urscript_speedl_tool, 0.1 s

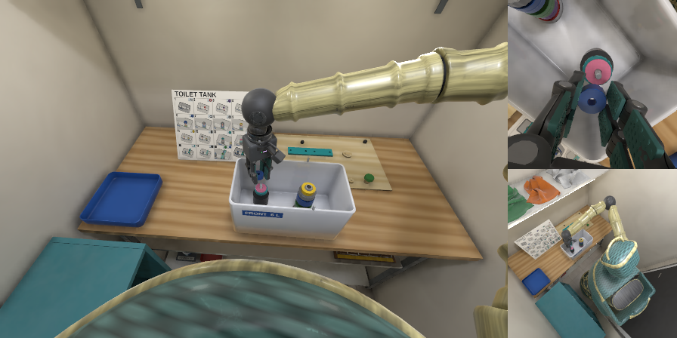R 15 501 420, 0 100 0, -91 0 -42, 28. Base. Camera 702, 0 75 66, 100 0 0

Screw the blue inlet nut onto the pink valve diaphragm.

speedl(in_tool([0.070, 0.007, 0.023, 0.00, 0.00, 0.00]), a=5)
rq_move(211)
set_base([0.000, 0.000, 0.00])
